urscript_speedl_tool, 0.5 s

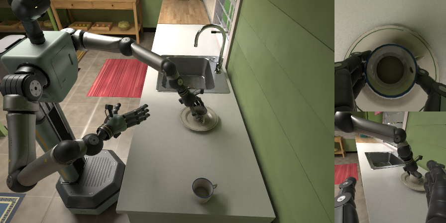R -153 567 639, 46 7 88, 88 -17 -45, 126, tips 0 -75 145, 23 74 147, 0 74 147, -23 74 147. L 182 765 834, 58 81 -9, -16 0 -99, 73, tips 0 47 145, 23 -39 147, 0 -44 147, -23 -39 147. Camera 815, 0 67 74, 100 0 0

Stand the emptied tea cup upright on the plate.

speedl(in_tool([0.000, 0.000, -0.001, 0.00, 0.00, 0.00]), a=5) # right
rq_move(0) # right
set_thumb([0.000, 0.000, 0.000]) # right
set_index([0.000, 0.000, 0.000]) # right
set_middle([0.000, 0.000, 0.000]) # right
set_ring([0.000, 0.000, 0.000]) # right
speedl(in_tool([0.000, 0.001, 0.000, 0.00, 0.00, 0.00]), a=5) # left
rq_move(103) # left
set_thumb([0.000, 0.042, 0.004]) # left
set_index([0.000, -0.025, 0.003]) # left
set_middle([0.000, -0.035, 0.003]) # left
set_ring([0.000, -0.025, 0.003]) # left
